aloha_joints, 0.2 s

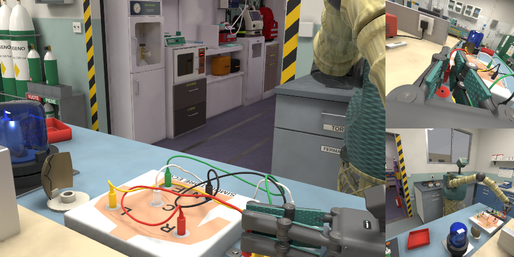R joints 117 -15 25 72 -95 -108 -44, 889 -69 110, 26 -97 0, -97 -26 -1, 11. Torso joints 527. Base. Camera 1273 105 360, -78 -55 -29, -58 82 0
[2.045, -0.255, 0.436, 1.261, -1.651, -1.876, -0.770, 0.10, 0.527, 0.000, 0.000, 0.000]

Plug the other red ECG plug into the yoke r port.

[2.038, -0.257, 0.436, 1.260, -1.650, -1.873, -0.764, 0.00, 0.526, 0.000, 0.000, 0.000]
